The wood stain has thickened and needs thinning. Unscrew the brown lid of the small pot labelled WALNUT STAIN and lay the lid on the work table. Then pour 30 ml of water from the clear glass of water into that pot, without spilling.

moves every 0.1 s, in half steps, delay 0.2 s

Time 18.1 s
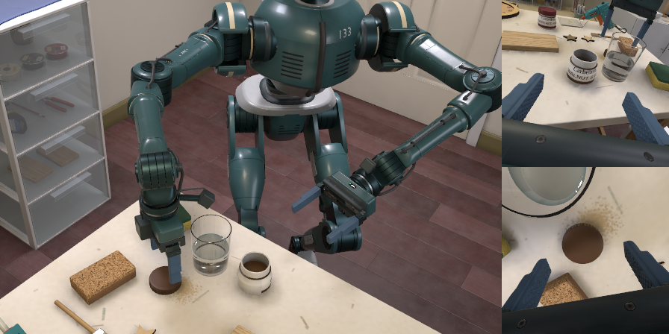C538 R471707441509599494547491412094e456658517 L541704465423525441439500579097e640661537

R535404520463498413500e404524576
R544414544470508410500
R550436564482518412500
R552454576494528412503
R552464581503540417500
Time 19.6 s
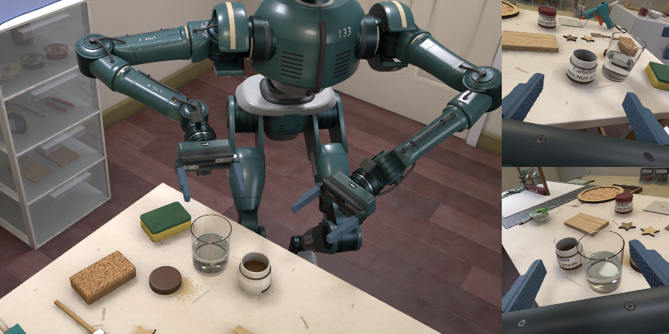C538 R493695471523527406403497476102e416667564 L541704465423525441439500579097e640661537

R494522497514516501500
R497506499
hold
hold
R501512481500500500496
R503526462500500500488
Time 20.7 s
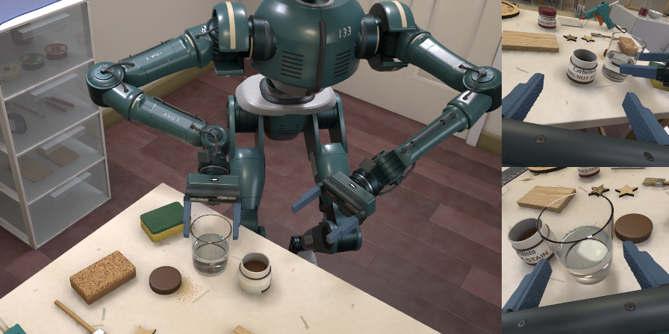C538 R492712459502542409400500497088e426677545 L541704465423525441439500579097e640661537

R501510481
R500506491
hold
hold
R500500500500500500460
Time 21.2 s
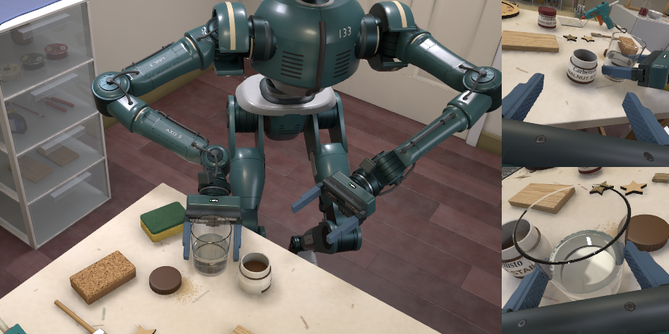C538 R493717451502542409400500497088e429680541 L541704465423525441439500579097e640661537

R500500500500500500460
R500498500500500500460
R500498500500500500460
R500498500500500500490
R500498500500500500490
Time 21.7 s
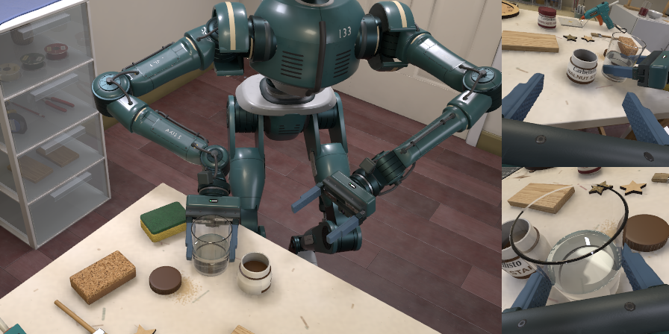C538 R492717451502542409400500497074e429680542 L541704465423525441439500579097e640661537

R500498500500500500490
hold
hold
hold
hold
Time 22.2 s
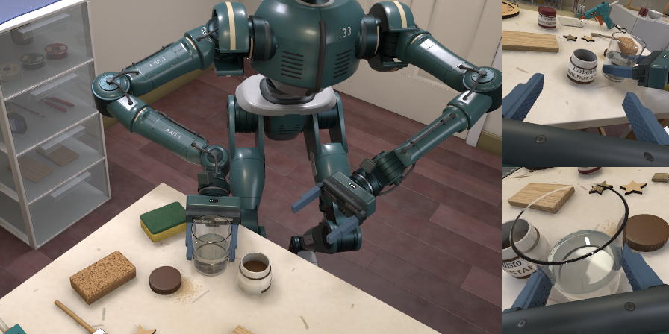C538 R492717451502542409400500497074e429680541 L541704465423525441439500579097e640661537

hold
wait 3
R500490500
R500482500
R503470501504500503500
R506462503506500508500e503478489
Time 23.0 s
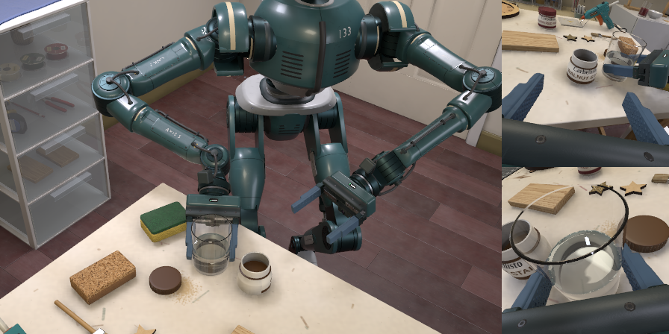C538 R492716451502542409400500497074e429679541 L541704465423526441439500579097e640661537

R512466505510500515500e513474477
R514478506516500521500e517482473
R513488507518500522500
R512490505518500522500
R511492503518500522500
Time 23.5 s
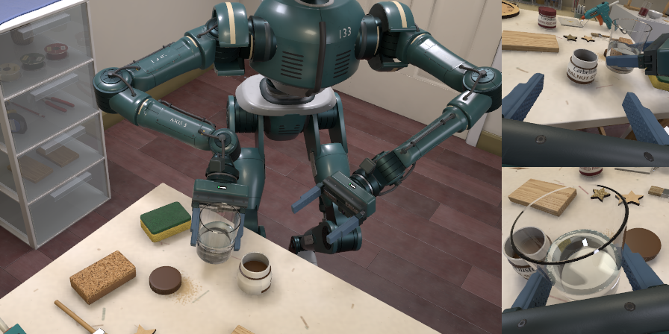C538 R495709452496551414401487497074e431674537 L541704465423525441439500579097e640661537

R509494504518500522500
R506494503517500523500
R508494502517500523500
R507494501518500522500
R504492500518500520500
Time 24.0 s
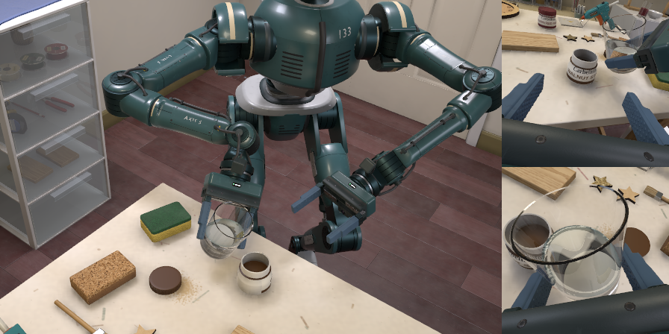C538 R497707453484563424406467493074e438671530 L541704465423525441439500579097e640661537

R503494501516500521500
R504494500517500523500
R504494500517500523500
R503494501516500521500
R502494499514500518500
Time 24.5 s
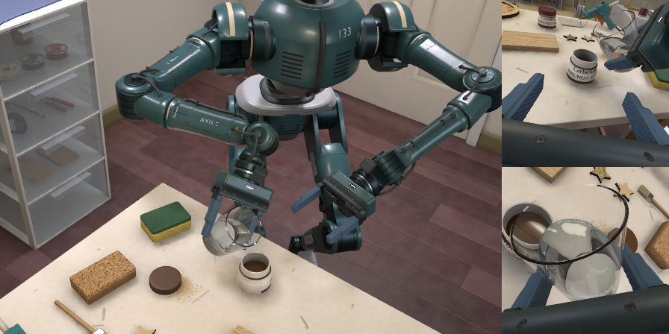C538 R498706453469570436415450486074e447668523 L541704465423525441439500579097e640661537

R502494499511500512500
hold
hold
hold
hold
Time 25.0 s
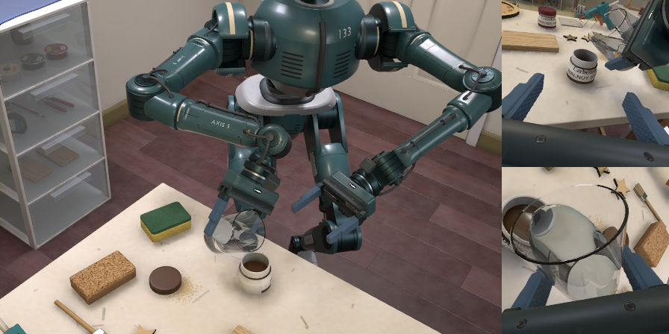C538 R499706453461572443421442480074e453666519 L541704465423525441439500579097e640661537

R500500500
hold
hold
hold
hold
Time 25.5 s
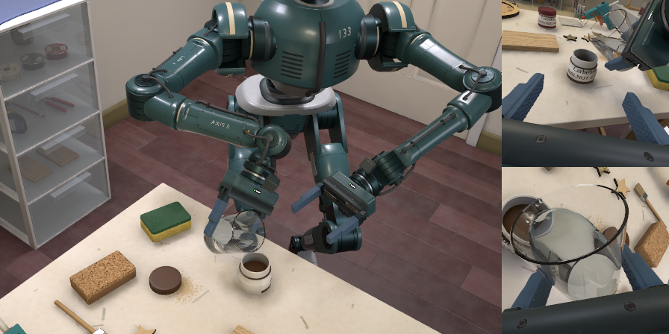C538 R499706453461572442421442480074e453666519 L541704465423525441439500579097e640661537

hold
hold
hold
hold
hold
